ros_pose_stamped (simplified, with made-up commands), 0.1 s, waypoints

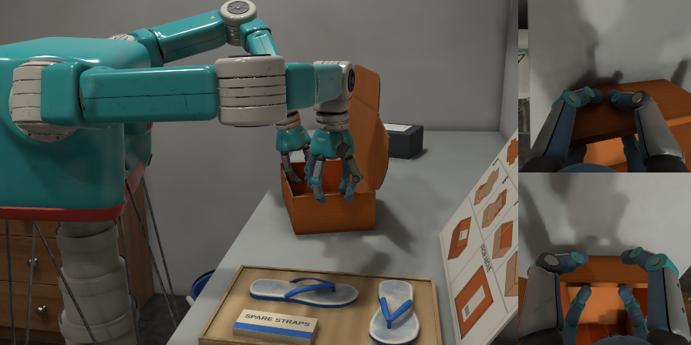R 510 -112 93, 0 1 -100, -74 67 1, 55, tips 0 -34 123, 34 0 123, 0 34 123, -34 0 123. L 478 143 43, 22 -1 -98, 68 72 15, 13, tips 0 13 123, 13 0 123, 0 -14 124, -14 0 123. Base. Camera 353 -1105 447, 2 96 -30, 100 -3 -4
right_pose: {position: {x: 0.5097, y: -0.1123, z: 0.0926}, orientation: {x: -0.408, y: 0.913, z: 0.006, w: 0.002}}
right_gripper: {position: 0.0552}
right_thumb: {thumb_x: 0.0000, thumb_y: -0.0341, thumb_z: 0.1232}
right_index: {index_x: 0.0338, index_y: 0.0000, index_z: 0.1231}
right_middle: {middle_x: 0.0000, middle_y: 0.0345, middle_z: 0.1229}
right_ring: {ring_x: -0.0338, ring_y: 0.0000, ring_z: 0.1228}
left_pose: {position: {x: 0.4781, y: 0.1429, z: 0.0427}, orientation: {x: 0.372, y: 0.922, z: 0.038, w: 0.102}}
left_gripper: {position: 0.0130}
left_thumb: {thumb_x: 0.0000, thumb_y: 0.0127, thumb_z: 0.1234}
left_index: {index_x: 0.0130, index_y: 0.0000, index_z: 0.1230}
left_middle: {middle_x: 0.0000, middle_y: -0.0137, middle_z: 0.1239}
left_ring: {ring_x: -0.0140, ring_y: 0.0000, ring_z: 0.1227}
base: {forward: 0.0000, left: 0.0000, turn_left: 0.000}

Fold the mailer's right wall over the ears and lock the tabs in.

right_pose: {position: {x: 0.5098, y: -0.1123, z: 0.0821}, orientation: {x: -0.410, y: 0.912, z: -0.003, w: -0.005}}
right_gripper: {position: 0.0556}
right_thumb: {thumb_x: 0.0000, thumb_y: -0.0343, thumb_z: 0.1233}
right_index: {index_x: 0.0330, index_y: 0.0000, index_z: 0.1231}
right_middle: {middle_x: 0.0000, middle_y: 0.0336, middle_z: 0.1254}
right_ring: {ring_x: -0.0350, ring_y: 0.0000, ring_z: 0.1242}
left_pose: {position: {x: 0.4681, y: 0.1432, z: 0.0627}, orientation: {x: 0.376, y: 0.921, z: 0.040, w: 0.097}}
left_gripper: {position: 0.0263}
left_thumb: {thumb_x: 0.0000, thumb_y: 0.0217, thumb_z: 0.1232}
left_index: {index_x: 0.0217, index_y: 0.0000, index_z: 0.1229}
left_middle: {middle_x: 0.0000, middle_y: -0.0233, middle_z: 0.1229}
left_ring: {ring_x: -0.0226, ring_y: 0.0000, ring_z: 0.1226}
base: {forward: 0.0008, left: 0.0000, turn_left: 0.000}
